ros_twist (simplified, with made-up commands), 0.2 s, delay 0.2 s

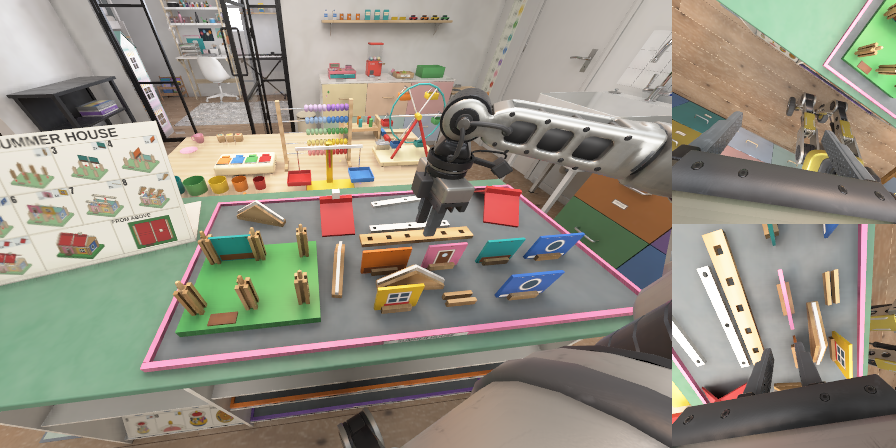R 350 -348 131, 0 1 -100, -95 32 0, 30. L 243 322 318, 0 0 -100, 0 -100 0, 110. Base. Head -25 42. Camera 116 -36 439, 67 -31 -67, -42 -91 0

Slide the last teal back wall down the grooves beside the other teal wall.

right_twist: {linear: {x: -0.095, y: -0.212, z: -0.018}, angular: {x: 0.00, y: 0.00, z: 0.00}}
right_gripper: {position: 0.030}
left_twist: {linear: {x: 0.000, y: 0.000, z: 0.000}, angular: {x: 0.00, y: 0.00, z: 0.00}}
left_gripper: {position: 0.110}
cmd_vel: {linear: {x: 0.000, y: 0.000}, angular: {z: 0.00}}
head: {pan: 0.00, tilt: 0.00}
